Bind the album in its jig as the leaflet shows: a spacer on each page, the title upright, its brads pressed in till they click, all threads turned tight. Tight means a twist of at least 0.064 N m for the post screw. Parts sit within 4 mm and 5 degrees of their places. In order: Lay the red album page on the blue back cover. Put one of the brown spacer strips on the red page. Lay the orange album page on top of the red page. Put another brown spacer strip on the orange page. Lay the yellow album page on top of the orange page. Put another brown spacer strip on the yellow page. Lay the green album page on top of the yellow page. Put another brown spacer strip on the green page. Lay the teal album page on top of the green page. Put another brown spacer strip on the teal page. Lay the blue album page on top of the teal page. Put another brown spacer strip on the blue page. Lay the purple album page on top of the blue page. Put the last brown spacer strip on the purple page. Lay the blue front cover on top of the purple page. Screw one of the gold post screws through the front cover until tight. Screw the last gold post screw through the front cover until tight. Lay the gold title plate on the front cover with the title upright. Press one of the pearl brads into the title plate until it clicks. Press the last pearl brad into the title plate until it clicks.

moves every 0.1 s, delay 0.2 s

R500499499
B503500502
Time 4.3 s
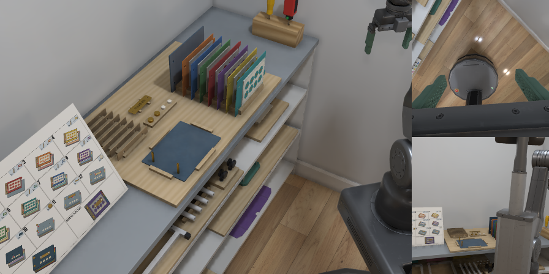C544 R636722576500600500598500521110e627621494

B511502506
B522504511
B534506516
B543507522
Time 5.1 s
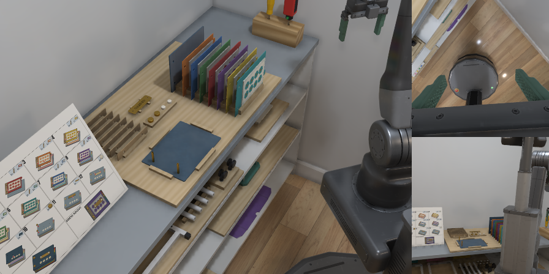C544 R614721600500600500595500530110e612621518

B565512534
B564512532
B560511531
B555509528
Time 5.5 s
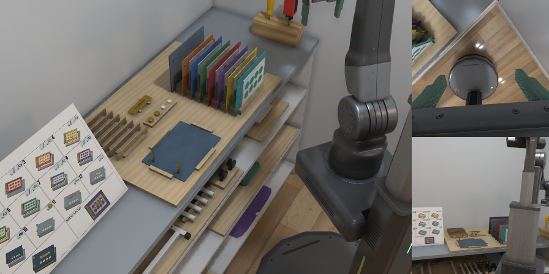C544 R587721624500600500592500540110e594621541

B548508525
B539507520
B529505515
B518503509
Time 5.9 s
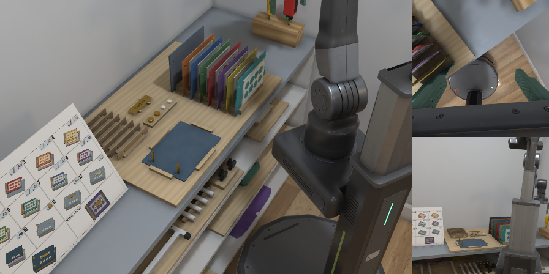C544 R565722640500600500588500547110e579621558

B508501504
hold
hold
hold
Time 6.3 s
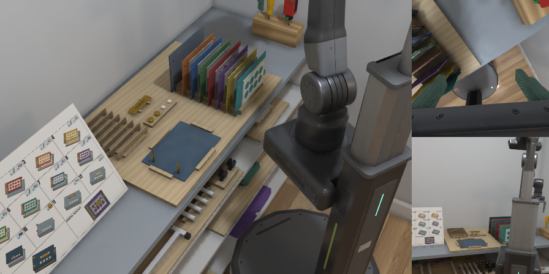C544 R560721642500600500588500548110e575620561

hold
hold
hold
R489495492500498500460
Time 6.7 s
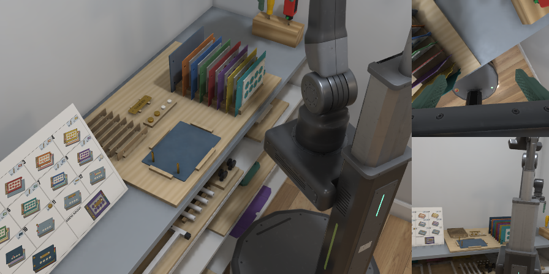C544 R560721643500600500588500548110e575621562

R475490484500496500460
R463486474500493500460
R456483467500492500500
R455481463500491500500
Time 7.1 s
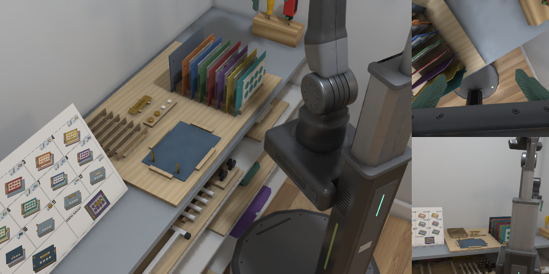C544 R551718637500600500585500553110e574619556

R457481460500491501460
R460482457499491501460
R462482454499490501469
R466482451500490500500
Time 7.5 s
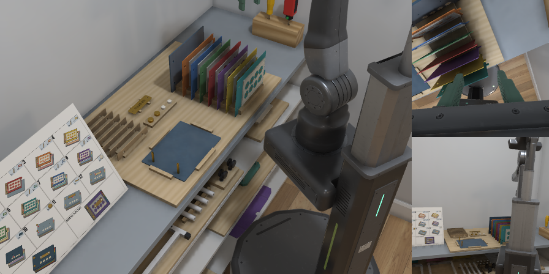C544 R532710620500600500577499564033e576618545

R470482449500490500500
R473482447499490501500
R477482445499490501500
R482483443499490500500
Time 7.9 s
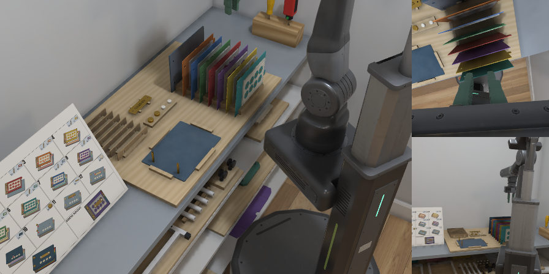C544 R518703598500600501566499575022e582616536

R487484444499490500500
R491486453499491501500
R495489465499493501500
R498494481499496500500
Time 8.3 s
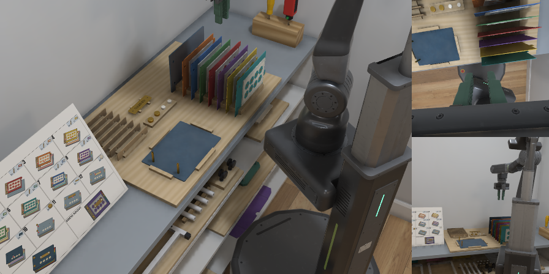C544 R512696575500600501555499584022e591616532

R500498494
hold
R500500500
R500501501499499501500
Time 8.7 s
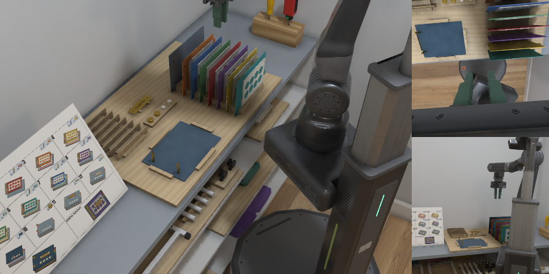C544 R512694570500600500552500586022e594617532

R499505504499495505500
R499510508498490509500
R499516512497484513500
R497520514496480517500
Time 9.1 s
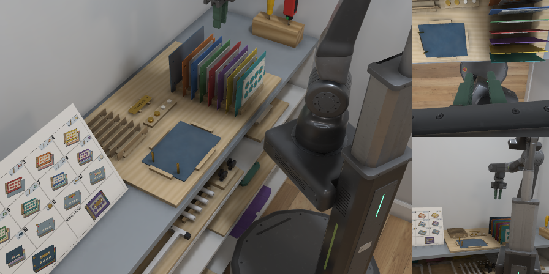C544 R511697571493600498545505589022e595617531

R497520515496479518500
R498520515496479518500
R498520515496479518500
R498520515496479518500
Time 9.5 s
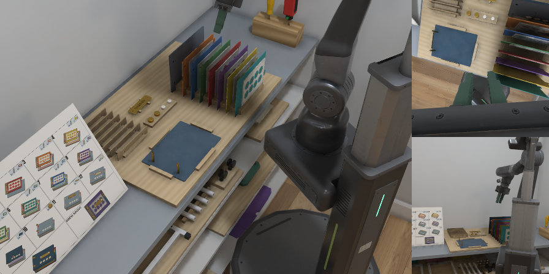C544 R510706578470594486513518597022e593617530

R498519514496479518500
R499519514496479518500
R499519514496479518500
R499519514496479518500
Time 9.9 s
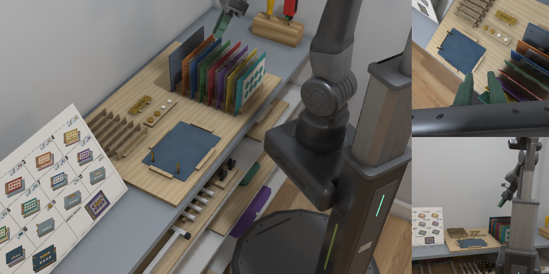C544 R509713583455584470481523595022e585616534

R500519513496479518500
R501519513496479519500
R502519513496479519500
R503520513496479518500
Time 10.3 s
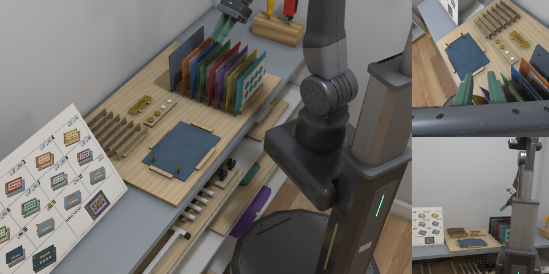C544 R509723590446566447443518580022e570620558

R504523512496481516500
R505527510497483514500
R505527507498487511500
R505523505499492508500
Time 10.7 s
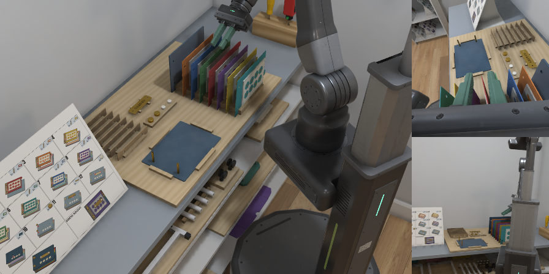C544 R510733595450549428420505559022e559631581

R503513502499496504500
hold
hold
hold
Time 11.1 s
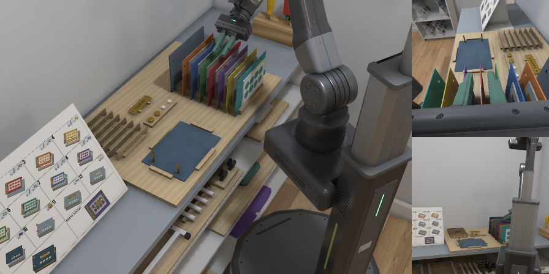C544 R511739597453544424415500553022e556637589

hold
hold
hold
R501499498
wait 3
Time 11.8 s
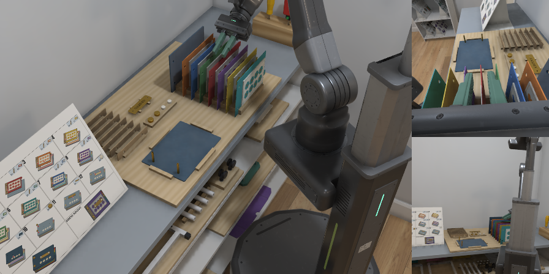C544 R511739597453544424415500553022e556637589

R500505500
R500511500
R500516499
R501518499
R501517499
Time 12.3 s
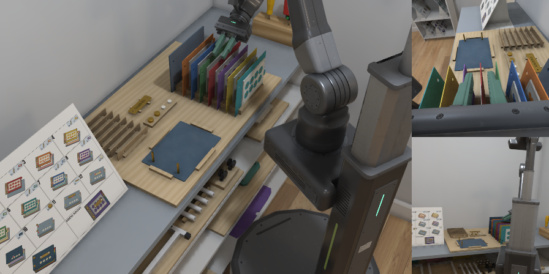C544 R511742597453544424415500553022e554639592

R501512499501500500500
R500505499
R500501499
hold
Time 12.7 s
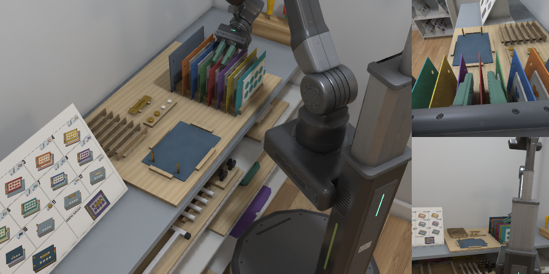C544 R511749597453544424415500553022e553642595

R501500499500500500478
hold
hold
R500499500
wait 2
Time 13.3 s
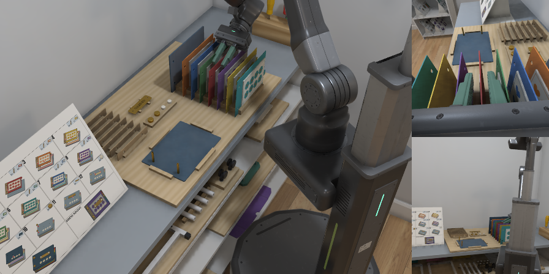C544 R511749597453545424415500553016e553642595

hold
hold
R501490498
R500478498
R499463496
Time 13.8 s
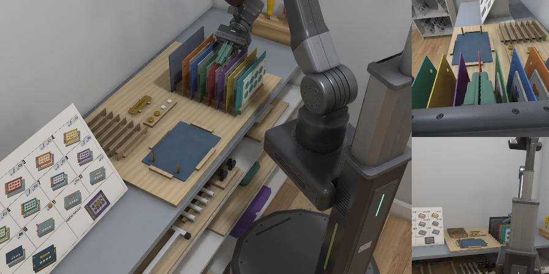C544 R511749597453545424415500553001e553641594

R498451495
R497443493
R495443491499500498500
R491450486497501494500
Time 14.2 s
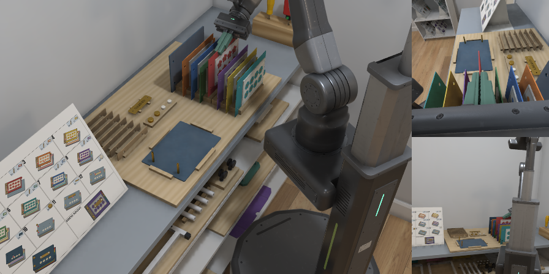C544 R510731595453545424415500553001e559631581

R485459480494501489500
R480470472491502484500
R475480466490502480500
R472491462489503478500
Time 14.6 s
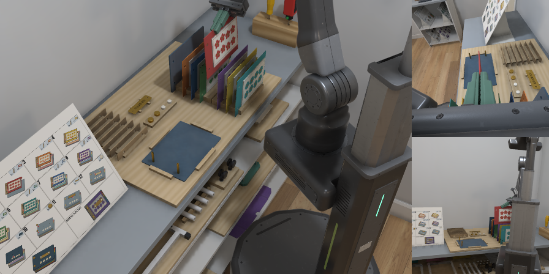C544 R505711588458546422417514554001e562625567

R470500459489503477500
R469509456489503478500
R468515454490503479500
R469521455490503480500
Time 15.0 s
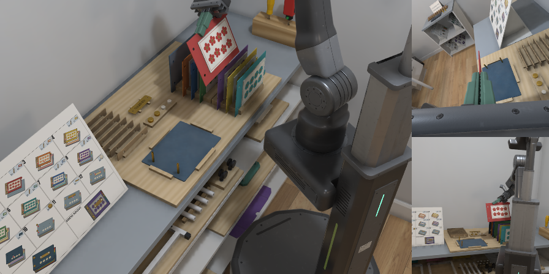C544 R494708574468546417427544552001e558624563

R470527457490503480500
R472533461490503480500
R474538464491503481500
R476542467491503481500
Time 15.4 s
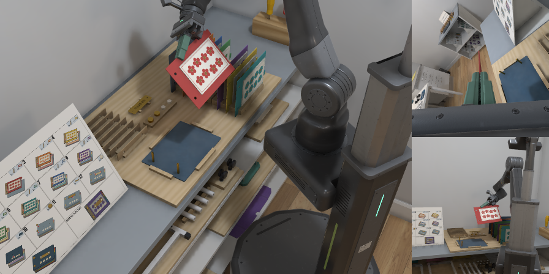C544 R479719552480541411451574545001e541630561

R477544470490503480500
R480547475490503479500
R484549480490503479500
R487549485491503481500
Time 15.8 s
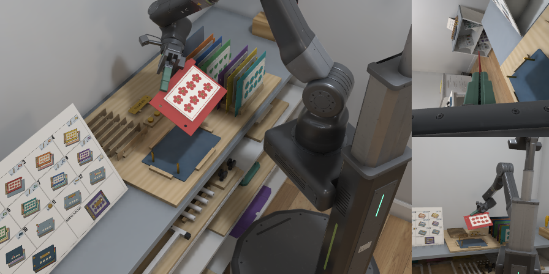C544 R469734540487533407474590536001e526640563

R490547490492503482500
R493542493493502486500
R497536497495502491500
R500526500498501495500
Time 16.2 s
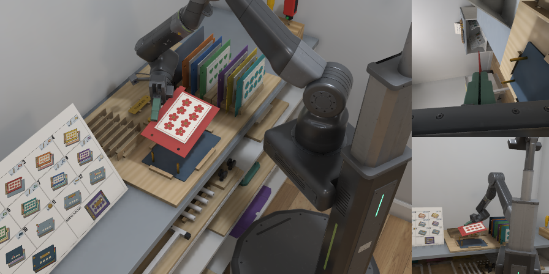C544 R462758532492522403506597522001e504663567

R502517502
R502508501
R502502500
hold
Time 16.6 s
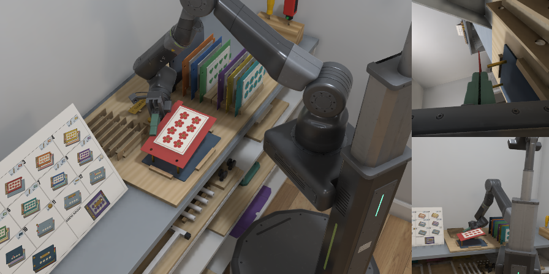C544 R462768532492520402512597519001e500670569

hold
hold
hold
R502499500
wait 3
R501500500
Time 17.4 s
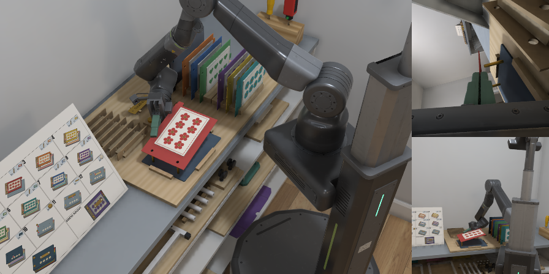C544 R462769532492520402512597519001e500671569

R501502501
R502503501
R502504500
R501504499
R501504499
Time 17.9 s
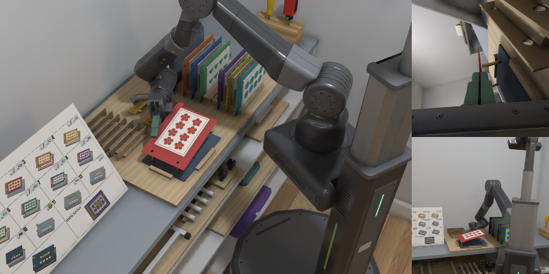C544 R462770533492520402512597519001e499672570

hold
hold
R501499500
hold
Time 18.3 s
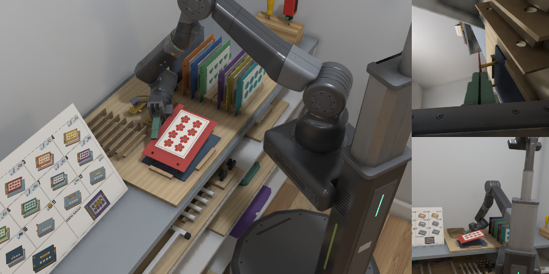C544 R462771533492520402512597519001e498673570

hold
R501500500501500499500
R501501500503500499500
R501502499504500498500
R501503499505500497500
R501503499505500497500
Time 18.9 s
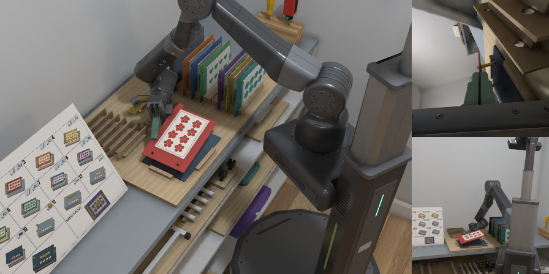C544 R462772533492523403513597522001e499672570

R501502499504500498510
R502500499502500499509
hold
R501499500
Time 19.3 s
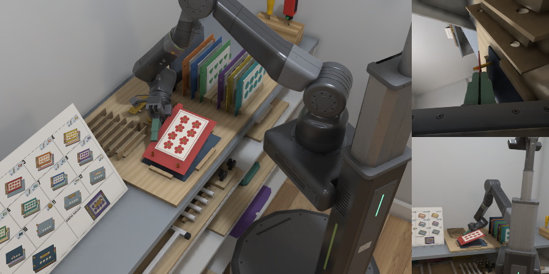C544 R462773532493529405517595528008e499670568

hold
R500500500503500500500
R500500500506500500500
R500500500508499499500
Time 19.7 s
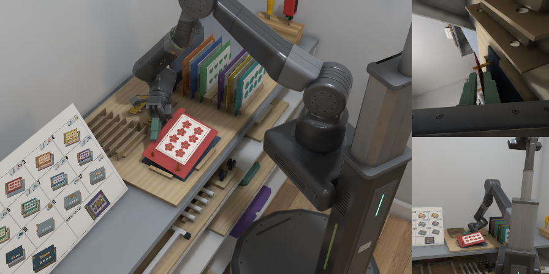C544 R462774532493530405517594528010e499670568

R499501501510498499500
R497504502511498499500
R496506503511498499500
R495506504509499499500
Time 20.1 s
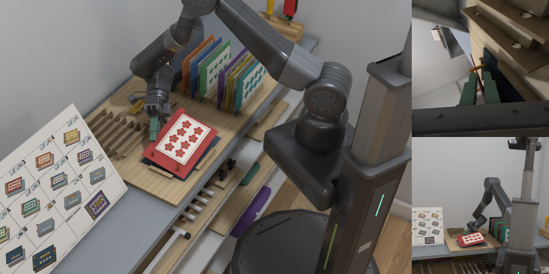C544 R461775533496544410518589542011e501665564

R494503504508499499500
R493498504506499499500
R493492504506499500500
R495488503507499500500
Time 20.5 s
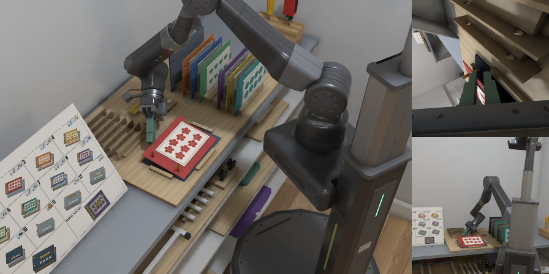C544 R458777535498553415518583552010e501664561

R497486501508499499500
R499490500
R501496500502500500500
R501499500
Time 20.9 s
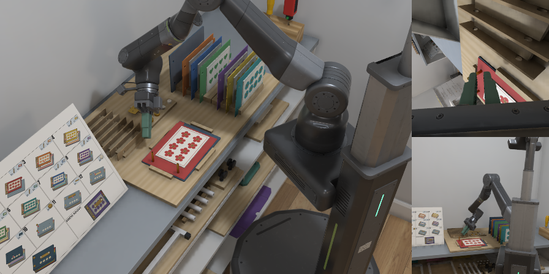C544 R456772536500562421518577561010e504658557

hold
hold
hold
R501494499503495502507
R499488498507489505500
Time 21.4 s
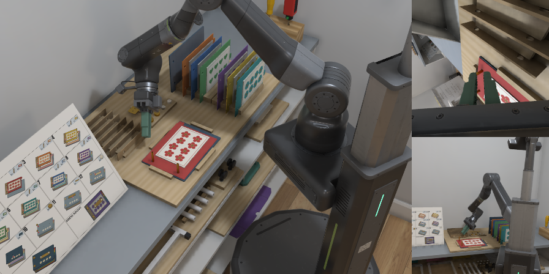C544 R456772536500562422518577561010e504658557

R498484497511484508500
R497484498514481509500
R495489499515480510500
R494495500515480510500
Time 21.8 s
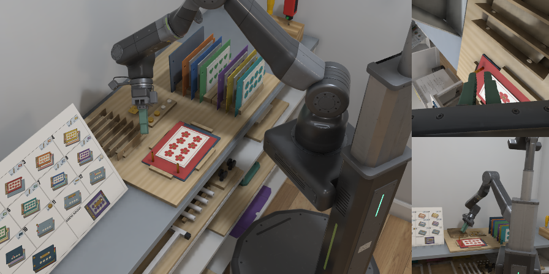C544 R455766535509573433496568573017e507653550

R494501501515480510500
R494503502515479510500
R493503502515479510500
R493503502515479510500
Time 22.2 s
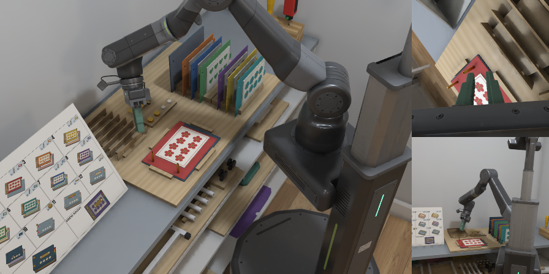C544 R452766536514588454463547580017e508650541

R493503503515480510500
R492504503515480510500
R492505503514479510500
R492506503514480510500
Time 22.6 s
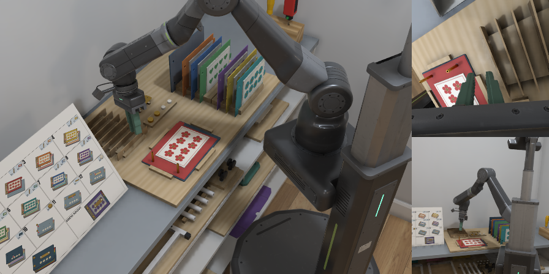C544 R448767537511597479434523571017e509648533

R494507504512484509500
R496507503510487507500
R499504502506493504500
hold
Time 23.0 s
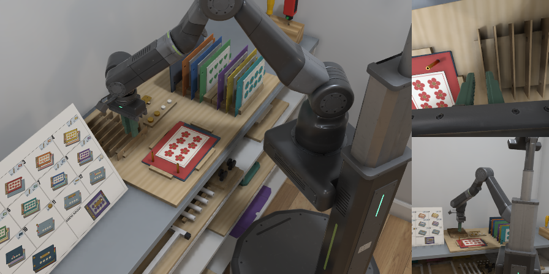C544 R445771538501600498416502554017e510648528

R501499501500500500500
hold
hold
hold
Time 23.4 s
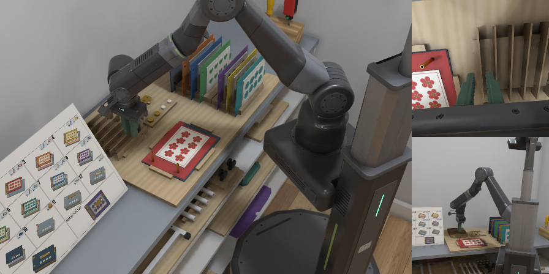C544 R444771538500600500415500552017e510648527

hold
R501505500
R501511501
R501515501
R501516501
R502514500
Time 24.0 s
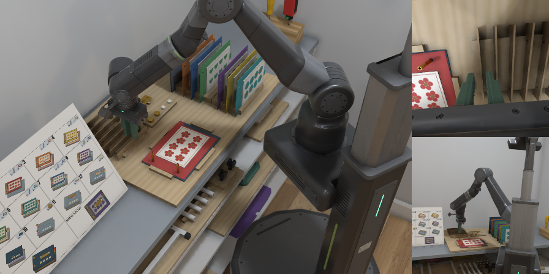C544 R444773539500600500415500552017e509649527

R501510500
R501504500
hold
R501499500500500500483
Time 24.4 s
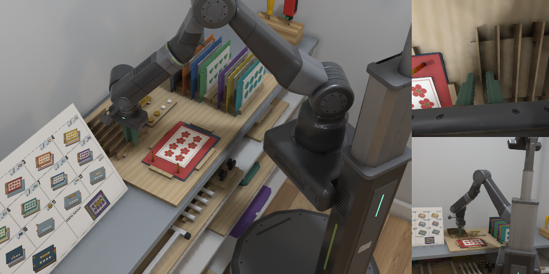C544 R445779539500600500415500552017e506652527

hold
hold
hold
hold
hold
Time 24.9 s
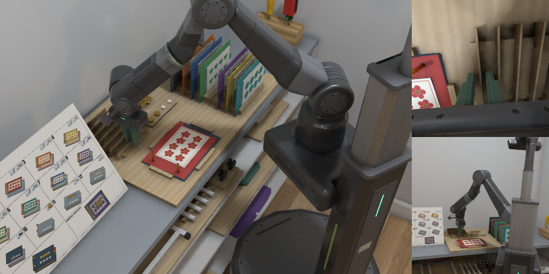C544 R444780539500600500415500552003e506653527

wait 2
R503490500500501500500
R505481500499503500500
R510473499498509500500
R514471497497516500500
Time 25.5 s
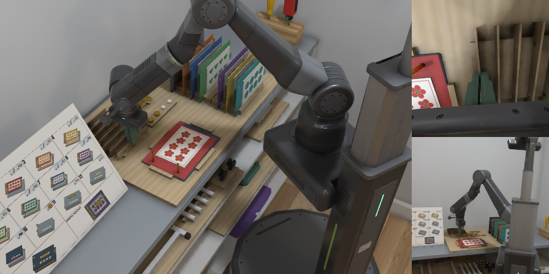C544 R445777539500600500415500553002e508650528

R517478495496522499500
R520488494495526498500
R519494493494527498500
R519497492494527499500
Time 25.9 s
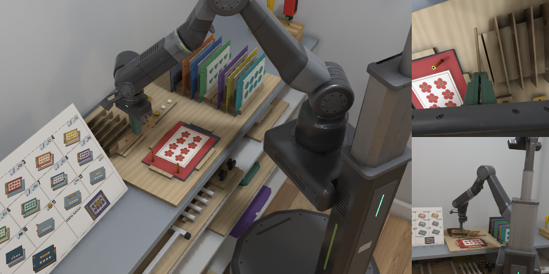C544 R451767537500600495433504574002e516642529

R519498492494527499500
R518498492494527499500
R518498493494527499500
R518499493494528499500
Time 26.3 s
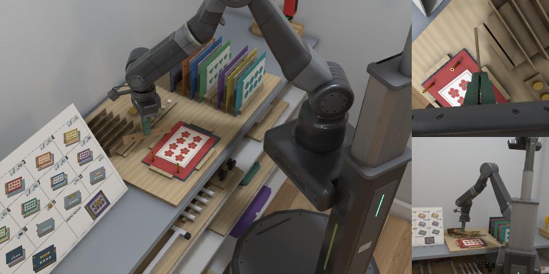C544 R459766534498599486468513594002e521638530

R518498493494528498500
R518499492494527498500
R518504492494527499500
R519511492494526499500
